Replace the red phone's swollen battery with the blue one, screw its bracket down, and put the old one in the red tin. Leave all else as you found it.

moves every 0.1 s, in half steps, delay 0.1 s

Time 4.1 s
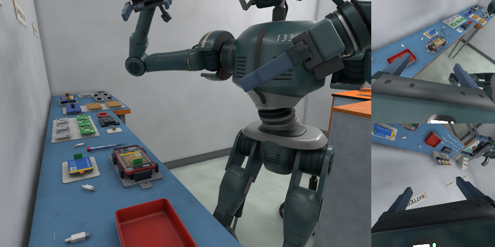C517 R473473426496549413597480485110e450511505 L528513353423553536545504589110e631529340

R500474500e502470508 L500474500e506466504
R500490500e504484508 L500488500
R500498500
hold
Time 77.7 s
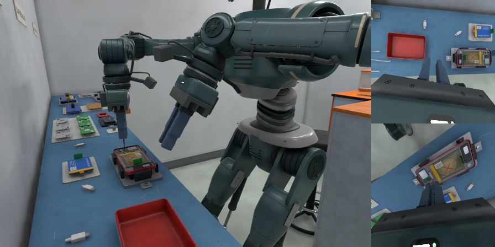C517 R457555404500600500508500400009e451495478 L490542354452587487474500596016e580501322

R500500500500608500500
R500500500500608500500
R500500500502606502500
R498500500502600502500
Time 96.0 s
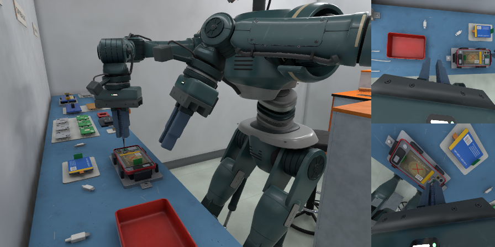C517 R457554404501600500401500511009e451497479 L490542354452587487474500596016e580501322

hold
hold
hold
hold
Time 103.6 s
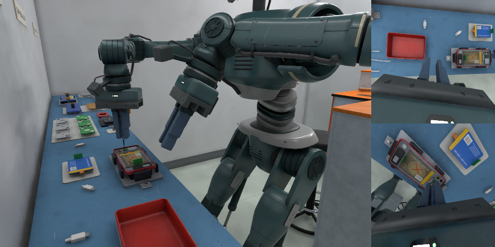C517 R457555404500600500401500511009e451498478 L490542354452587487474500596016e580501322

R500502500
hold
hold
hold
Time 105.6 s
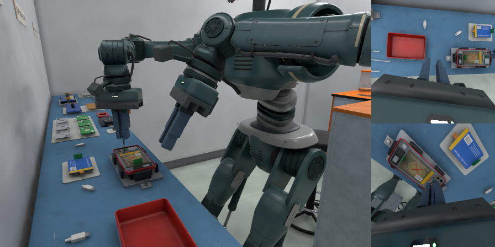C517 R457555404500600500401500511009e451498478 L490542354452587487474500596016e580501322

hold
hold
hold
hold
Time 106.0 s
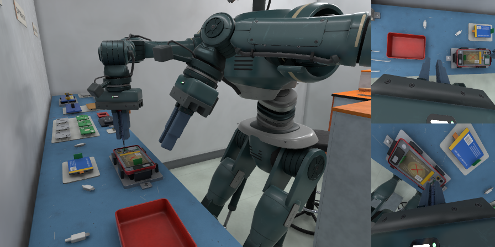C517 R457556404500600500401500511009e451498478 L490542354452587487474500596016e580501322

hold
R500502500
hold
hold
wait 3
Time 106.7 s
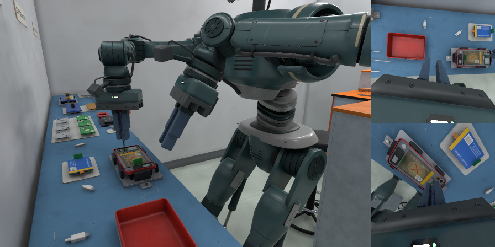C517 R457556404500600500401500511009e451498478 L490542354452587487474500596016e580501322

hold
R500502500
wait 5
R500500500
R500498500
R500496500
hold
R500494500
R498494500
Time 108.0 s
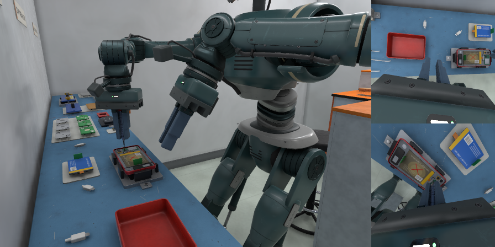C517 R457556404500600500401500511009e451498478 L490542354452587487474500596016e580501322

hold
R500498500
hold
hold
hold
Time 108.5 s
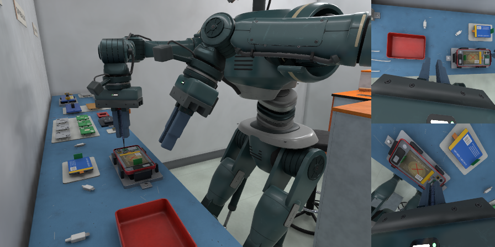C517 R457555404500600500401500511009e451497478 L490542354452587487474500596016e580501322

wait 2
R500500500500544500500
R502498500500590500500
R504498502500608500500
R504500502500610500500e500490500
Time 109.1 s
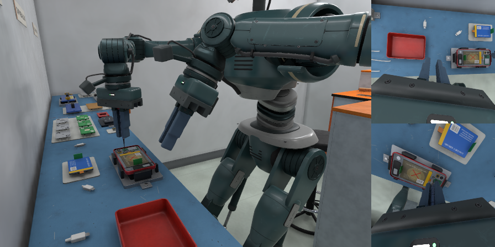C517 R457554404500600500414500551009e451497479 L490542354452587487474500596016e580501322

R502500502500610500500
R504498502500610500500
R504500502500610502500
R504500502502610502500
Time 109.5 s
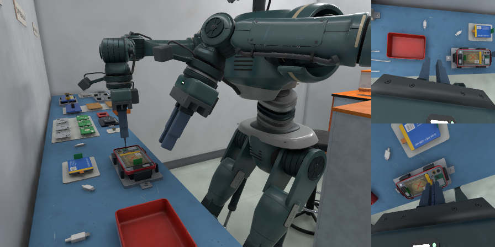C517 R458554404500600500479500598009e451496479 L490542354452587487474500596016e580501322

R502500502502610500500
R502500502500610500500
R502500502500610502500
R504498502500610502500
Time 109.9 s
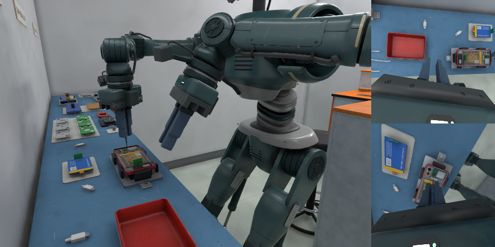C517 R458554404500600500557500582009e451496479 L490542354452587487474500596016e580501322

R504498502500610500500
R504500502500610500500
R504500502500610500500
R504500502502610502500
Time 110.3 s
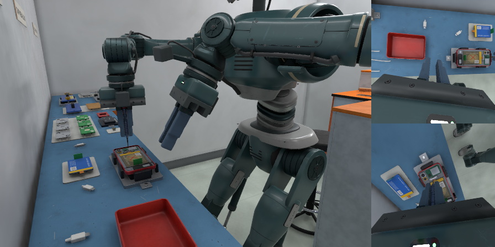C517 R459554405500600500599500515009e451495480 L490542354452587487474500596016e580501322

R502500502502610502500
R504500500500610502500
R504500500500610500500e500488504
R502500502500610500500
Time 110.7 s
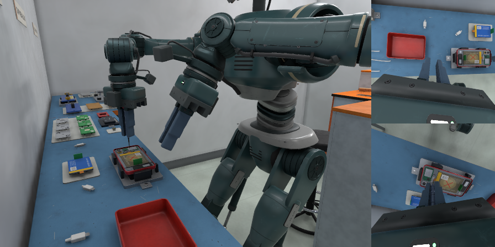C517 R460554405500600500578500438009e451495480 L490542354452587487474500596016e580501322

R502500502500610500500
R504502502500610502500
R504500502502610502500
R504500500502610500500
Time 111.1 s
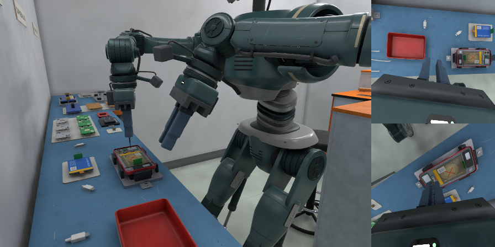C517 R460555406500600500508500400009e451493480 L490542354452587487474500596016e580501322

R502500500500610500500
R502502502500610500500
R504502504500610500500
R504500502502602500500
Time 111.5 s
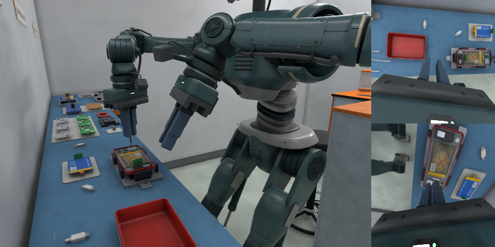C517 R461555406500600500433500426009e451492480 L490542354452587487474500596016e580501322

R502500500502564500500
R500500500500524500500
hold
hold
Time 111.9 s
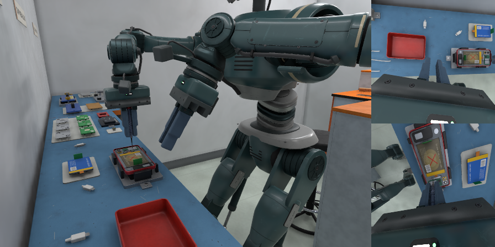C517 R461555406500600500409500458009e451492480 L490542354452587487474500596016e580501322

hold
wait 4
R500504500
R500508500
R500508500
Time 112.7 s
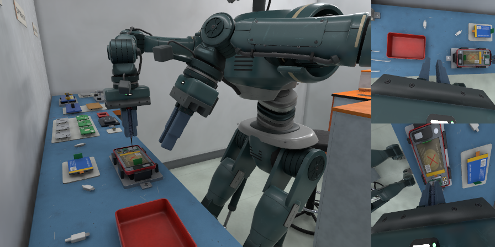C517 R461555406500600500410500457009e451492480 L490542354452587487474500596016e580501322

R500506498500492500500
R500504500500454500500
R502502500500414500500
R500502500500392500500
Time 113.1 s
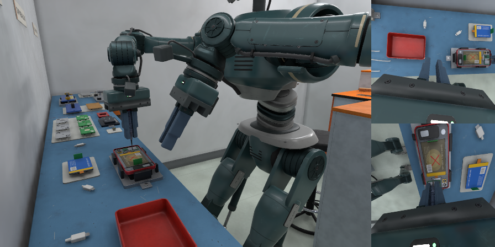C517 R461556406500600500422500438009e451492480 L490542354452587487474500596016e580501322

R500502500500388498500
R500502500500388498500
R500502502500388500500
R500502502498388500500
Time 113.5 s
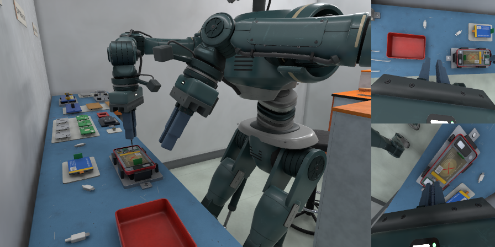C517 R461556406500600500492500400009e451494480 L490542354452587487474500596016e580501322

R500502500498390498500
R500502500500390498500e500496502
R500502500500388500500
R500502500500388500500
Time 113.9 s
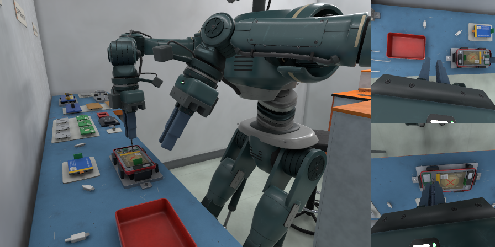C517 R461556406500600500568500427009e451494480 L490542354452587487474500596016e580501322

R500502500500388498500
R500502500500388498500
R500502500500388498500
R500502500498388500500
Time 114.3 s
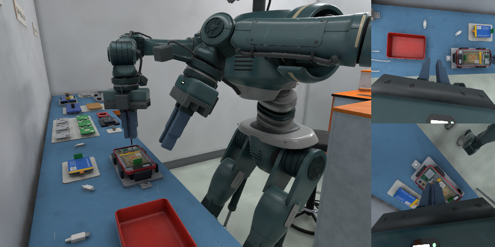C517 R461556406500600500600500501009e451495480 L490542354452587487474500596016e580501322

R500502500498390500500
R500502500500390498500
R500502500500388498500
R500502500500388500500
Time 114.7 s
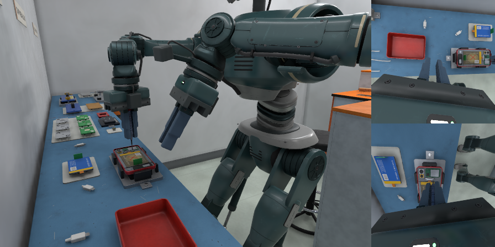C517 R461556406500600500567500574009e451496480 L490542354452587487474500596016e580501322

R500502502500388500500
R500502502500388498500
R500502500500388498500
R500502500500390500500
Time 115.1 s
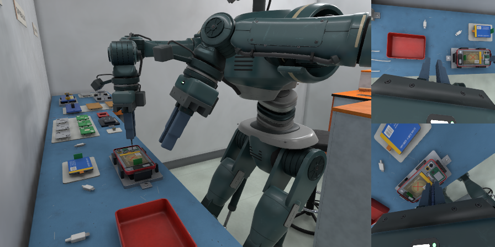C517 R461556406500600500490500600009e451497481 L490542354452587487474500596016e580501322

R500502500500390500500
R500502500500388498500e500494502
R500502500500388498500
R500502498500388500500
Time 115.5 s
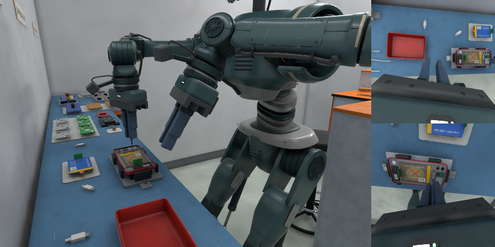C517 R461556406500600500420500560009e451497480 L490542354452587487474500596016e580501322

R500502498500396500500
R500502500500434498500
hold
hold
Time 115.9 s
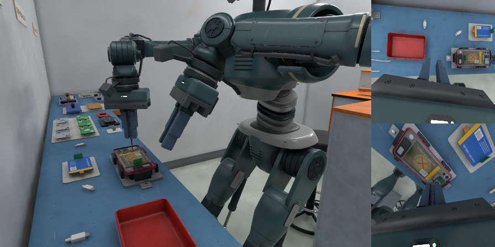C517 R461556406500600500400500505009e451497480 L490542354452587487474500596016e580501322

hold
R500502500500546502500
R500502500500586502500
R500502500500566500500
